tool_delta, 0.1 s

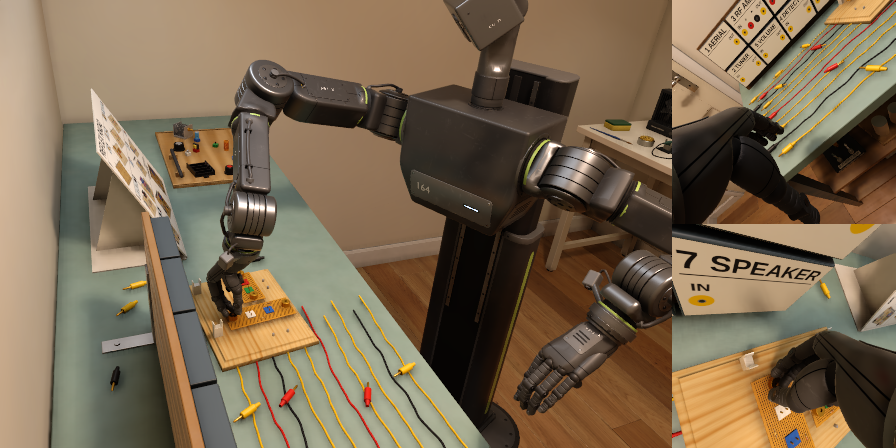R -136 627 799, 30 94 -16, -81 34 47, 9, tips 13 31 105, 21 55 108, 6 51 108, -8 34 55, -18 33 50. L 349 564 578, 0 100 0, 93 0 36, 81, tips 13 10 103, 18 -89 104, 3 -90 105, -11 -90 102, -24 -88 86. Base. Camera 679, 4 48 88, 100 -8 0

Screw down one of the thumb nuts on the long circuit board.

R497502498500476432501t500500500i500501500m499497498r500500501l500500501 L501500499500500500500 B500500500
